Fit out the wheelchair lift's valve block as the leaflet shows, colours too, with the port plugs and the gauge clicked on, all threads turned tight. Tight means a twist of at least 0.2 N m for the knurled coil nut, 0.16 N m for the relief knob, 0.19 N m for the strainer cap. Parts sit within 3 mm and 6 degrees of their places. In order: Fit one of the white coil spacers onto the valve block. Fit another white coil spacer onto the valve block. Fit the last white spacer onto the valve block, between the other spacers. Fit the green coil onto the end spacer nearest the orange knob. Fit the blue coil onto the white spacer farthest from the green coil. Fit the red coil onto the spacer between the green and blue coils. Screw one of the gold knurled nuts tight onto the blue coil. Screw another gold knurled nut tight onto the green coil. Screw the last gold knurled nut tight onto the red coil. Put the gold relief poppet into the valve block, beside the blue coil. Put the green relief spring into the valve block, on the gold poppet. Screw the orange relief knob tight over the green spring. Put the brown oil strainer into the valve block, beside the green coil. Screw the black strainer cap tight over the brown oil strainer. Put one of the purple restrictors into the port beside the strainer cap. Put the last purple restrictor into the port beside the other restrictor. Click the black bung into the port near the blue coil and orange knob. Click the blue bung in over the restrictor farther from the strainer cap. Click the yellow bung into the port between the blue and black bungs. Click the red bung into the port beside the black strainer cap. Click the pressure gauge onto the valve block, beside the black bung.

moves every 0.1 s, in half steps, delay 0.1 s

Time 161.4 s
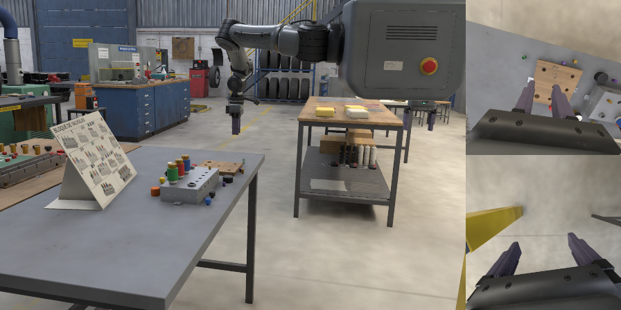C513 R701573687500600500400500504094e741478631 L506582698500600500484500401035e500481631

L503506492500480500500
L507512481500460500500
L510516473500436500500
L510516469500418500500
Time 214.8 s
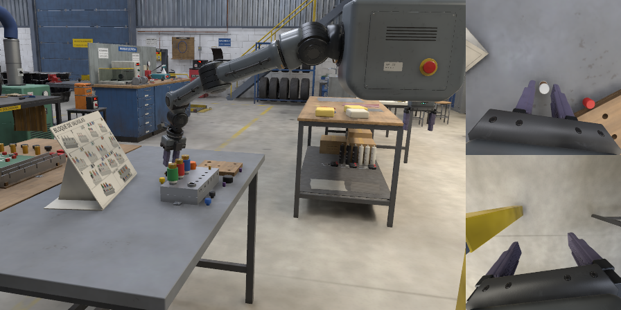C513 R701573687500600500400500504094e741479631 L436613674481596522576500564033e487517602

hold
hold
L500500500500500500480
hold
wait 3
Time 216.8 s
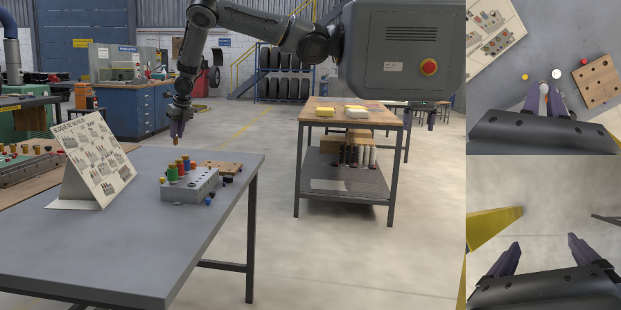C513 R701573687500600500400500505094e741479631 L449577640480595522576501564019e482462570

L548492375
L546492375
L547498377
L546508380
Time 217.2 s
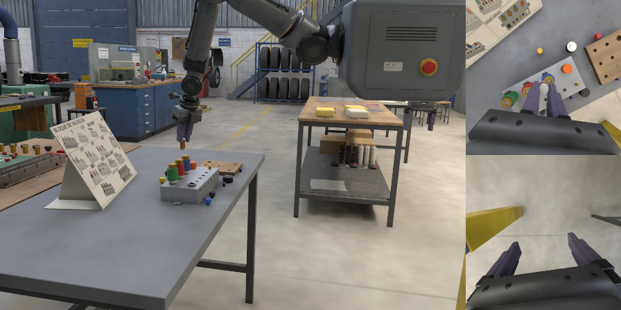C513 R701573687500600500400500504094e741479631 L459575612480596522576501564019e490447556

L542528391e522490457
L535554407
L526568436
L514568467
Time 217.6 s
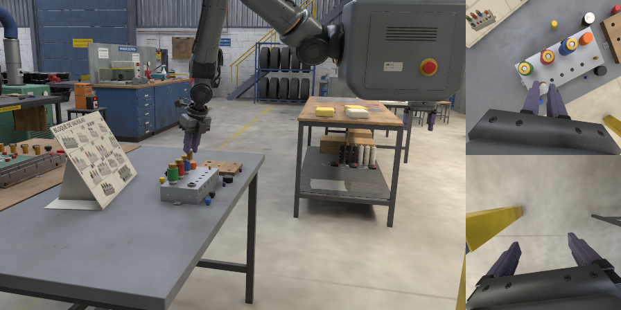C513 R701573687500600500400500504094e741479631 L468581588481596522576500564019e495444547

L504558489
L499542498
L499526498
hold
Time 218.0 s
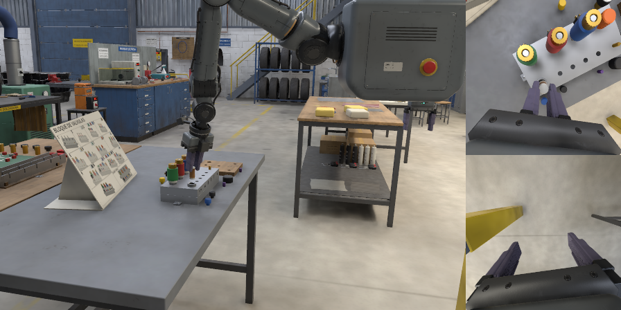C513 R701573687500600500400500504094e741479631 L469594584481596522577500564019e489454550

L500502500
L498500501
hold
hold
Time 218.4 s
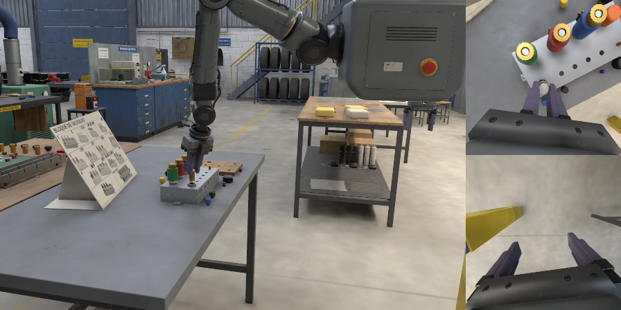C513 R701573687500600500400500504094e741479631 L469595584481596522576500564019e488455550

hold
L500504500
L500510500
L500512500
L500514500
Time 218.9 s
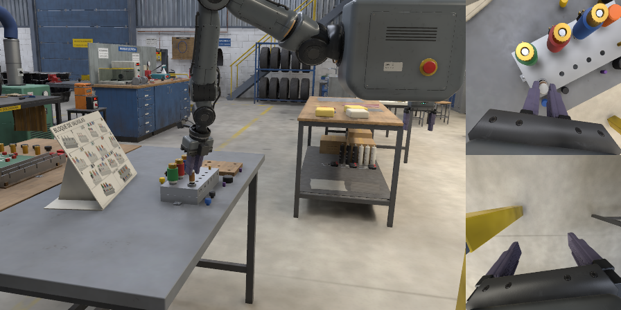C513 R701573687500600500400500504094e741479631 L469596584481596522576500564019e487456551

L502522499
L502528499
L500528500
L500524500
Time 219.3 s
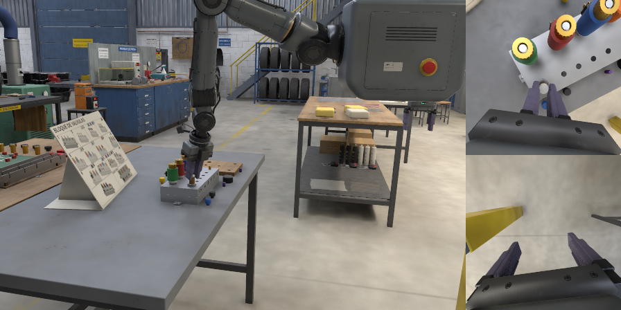C513 R701573687500600500400500504094e741479631 L469600584481596522576500564019e485460553

hold
L500504500
hold
hold
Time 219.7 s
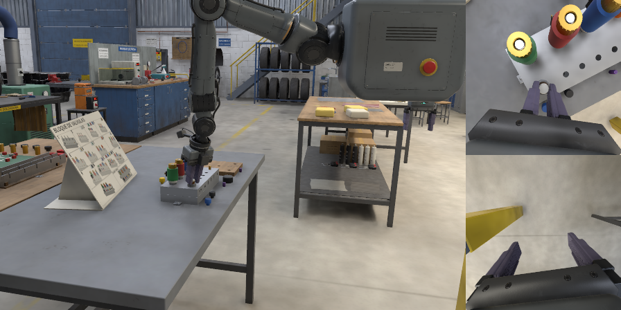C513 R701573687500600500400500504094e741479631 L469604584481596522576500564019e484463554

L500500500500500500535
hold
hold
hold
hold
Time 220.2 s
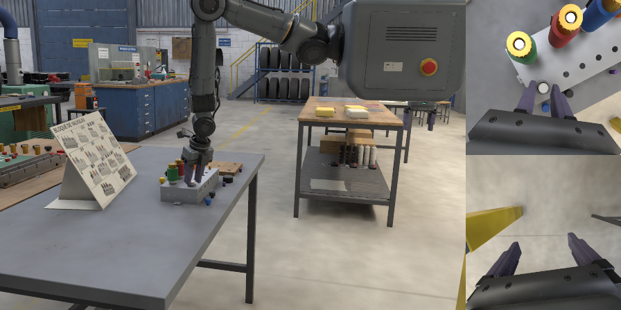C513 R701573687500600500400500504094e741479631 L469604584481596522576500564038e484463554

hold
L500496500500498500500
L502478505499492498500e510482484
L507460516498482496500e517470479
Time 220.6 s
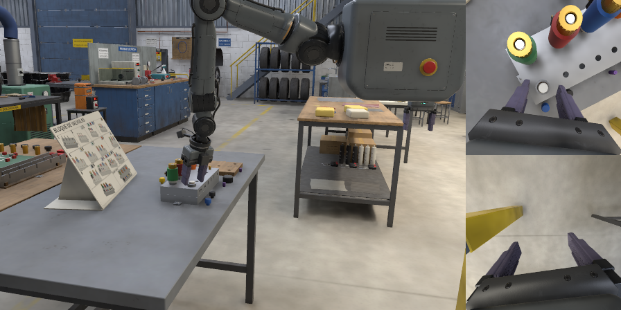C513 R701573687500600500400500504094e741479631 L469603584481596522576500565054e484463554

L522458547495464494500e510478493
L538468577493446490500e496502511
L548480601492436488500e479532531
L552490608492432488500e468558550
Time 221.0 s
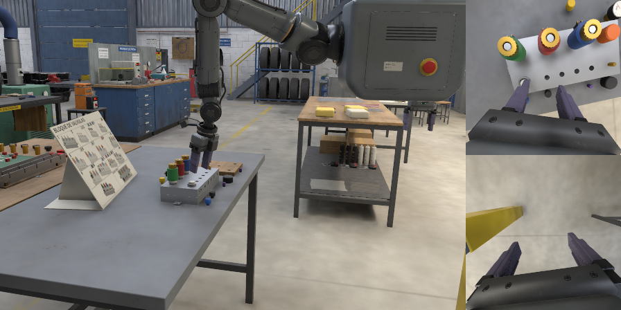C513 R701573687500600500400500504094e741479631 L475595596481597512551499586054e486459552

L553496612494430487500
L554500614496428486500
L557508615500428485500
L556516613501430484500
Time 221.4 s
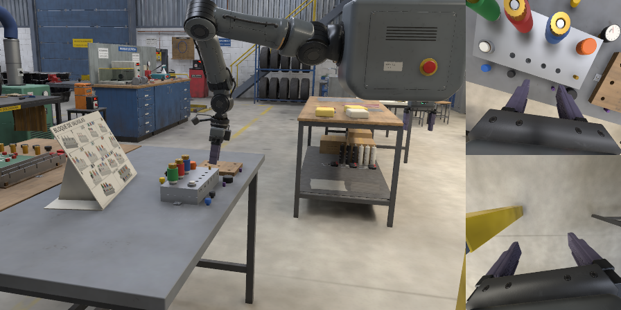C513 R701573687500600500400500504094e741479631 L486594617487599501507500600054e479474565

L550534600502434486500
L543550584504440489500
L528556551503454492500
L511554524502470495500
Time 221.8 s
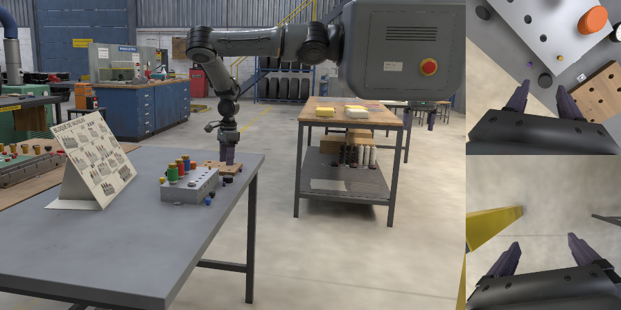C513 R701573687500600500400500504094e741479631 L498603641498600499455500589054e478491582

L501544506501486497500
L501532502502496499500
L500518500
hold
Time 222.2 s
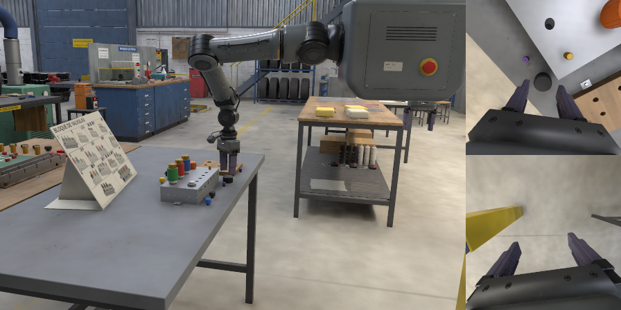C513 R701573687500600500400500504094e741479631 L499612642500600500446500584054e479497587

L500500500
L500500500
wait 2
L500518500
L500536500
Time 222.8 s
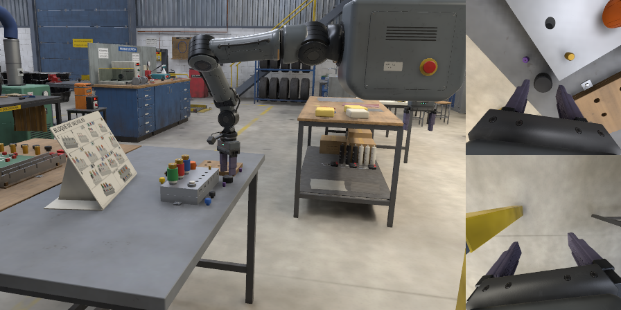C513 R701573687500600500400500504094e741479631 L499612642500600500446500584054e479497587

L502536499
L502526499
L500514500
L498506501
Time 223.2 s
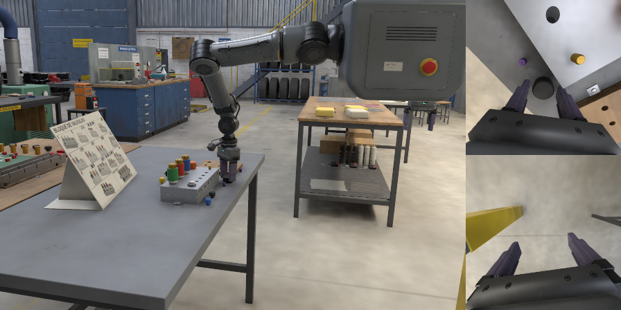C513 R701573687500600500400500504094e741479631 L499619642500600500446500584054e480501589

hold
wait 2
L500500500500500500475
hold
hold
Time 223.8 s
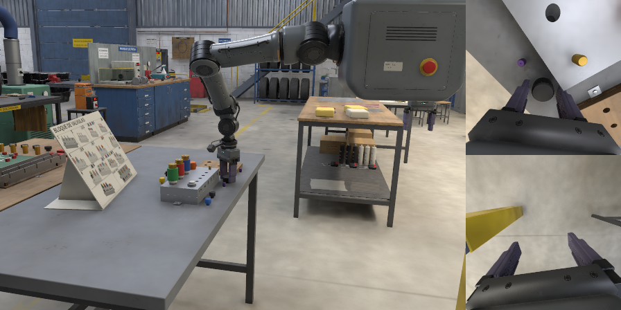C513 R701573687500600500400500504094e741479631 L499620642500600500446500584054e480502589

hold
hold
hold
L500486500
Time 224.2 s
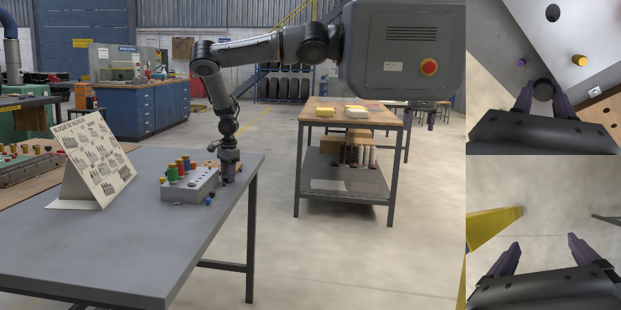C513 R701573687500600500400500504094e741479631 L499620642500600500446500584038e480502589

L500458500
L499426498500494500500
L499400498500486500500
L492396486500466500500
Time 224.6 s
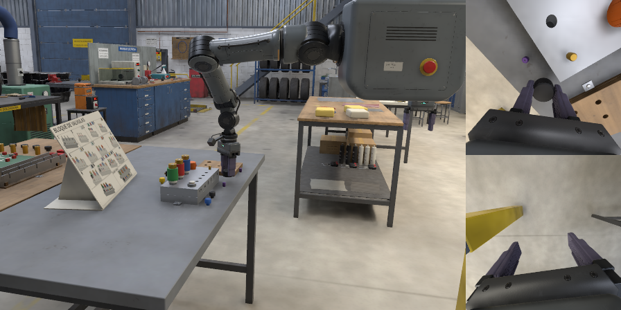C513 R701573687500600500400500504094e741479631 L499611642500600501445500583038e479497586

L482408466499436498500
L472430443499418498500e499440430
L461456423497412499500
L457478412499410498500
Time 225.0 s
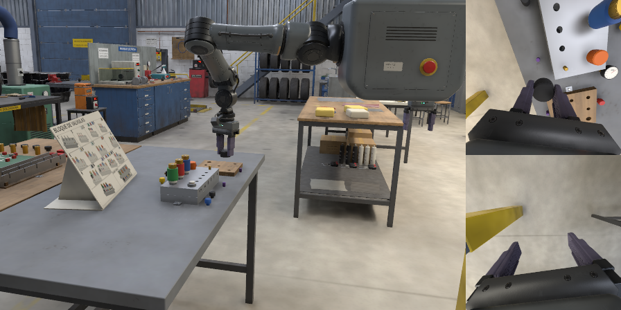C513 R701573687500600500400500504094e741479631 L495591635500600501415499553038e477483574

L455492406500412500500
L453500407500412500500
L453504407500410500500
L453508407500412500500e522472442
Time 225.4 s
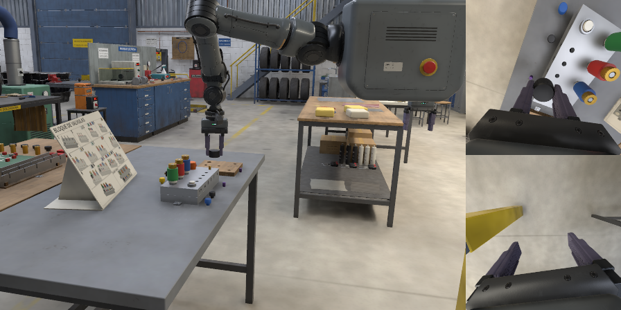C513 R701573687500600500400500504094e741479631 L485588615500600500401500487038e480471559

L454510409500412500500
L455514411500412500500
L456520413500414500500
L463526429500428500500
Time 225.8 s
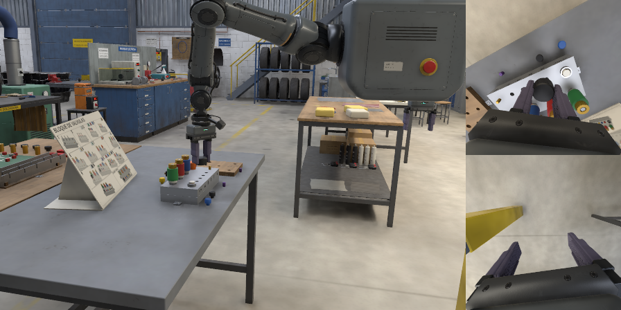C513 R701573687500600500400500504094e741479631 L476590598500600500425500434038e485465547

L477532454500450500500
L488534479500472500500
L498532495
L500522500
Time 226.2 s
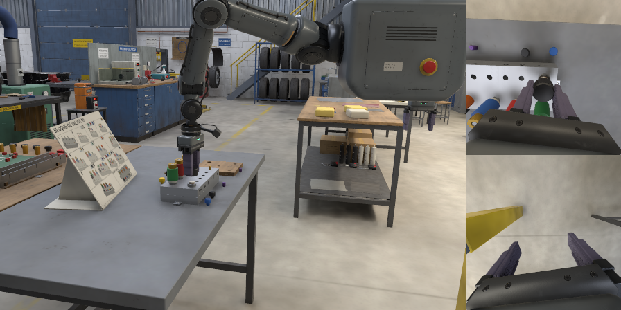C513 R701573687500600500400500504094e741479631 L469597584500600500465500406038e486467543

L501510502
hold
hold
L500500500
hold
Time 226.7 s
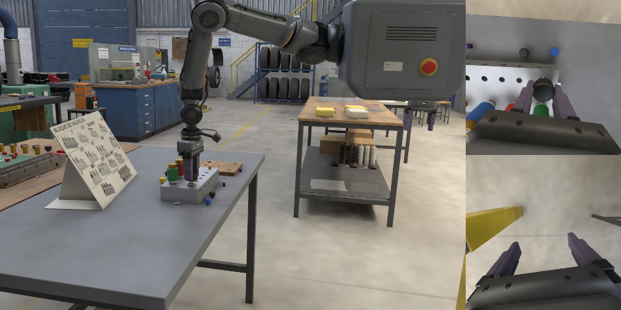C513 R701573687500600500400500504094e741479631 L469601584500600500466500406038e485469545

hold
L500510500e498512496
L499518498e496514502
L502516499
L502512499
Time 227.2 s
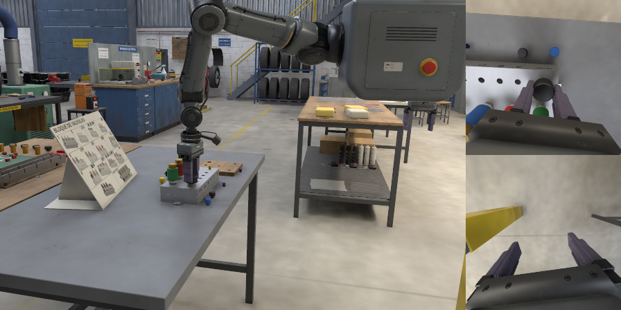C513 R701573687500600500400500504094e741479631 L469603584500600500466500406038e484471545

L500510500
L500510500
hold
hold
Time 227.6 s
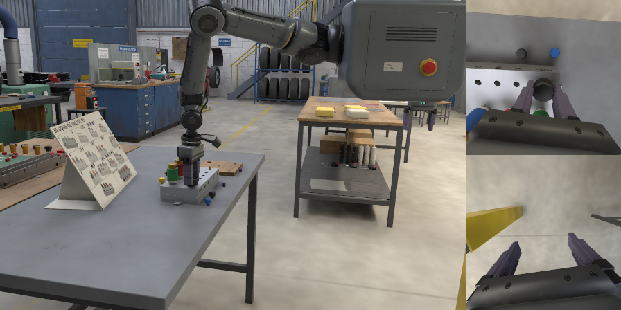C513 R701573687500600500400500504094e741479631 L469605584500600500466500406038e484472546

L500502500500522500500
L501500502500548500500
L501500502500578500500
L501500502500602500500
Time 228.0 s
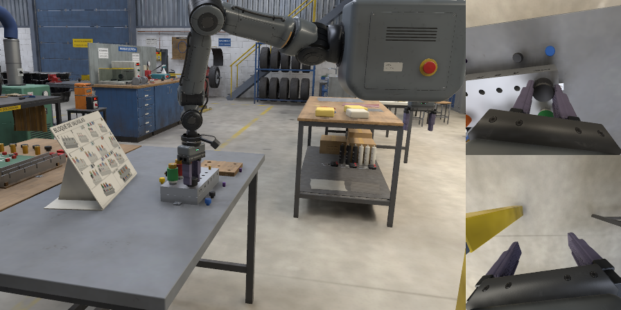C513 R701573687500600500400500504094e741479631 L469605584500600500444500417038e483471547

L501500502500612500500
L503500501500612500500e497490517
L503500501500612500500
L503500501500614500500
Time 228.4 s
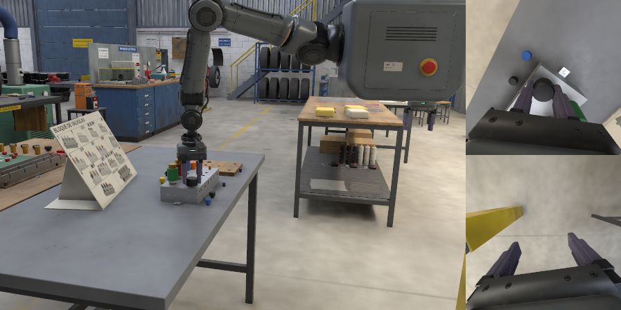C513 R701573687500600500400500504094e741479631 L469605584500600500401500487038e483468552

L503500501500614500500
L503500501500614500500
L503500501500614500500e499492516
L503500501500614500500
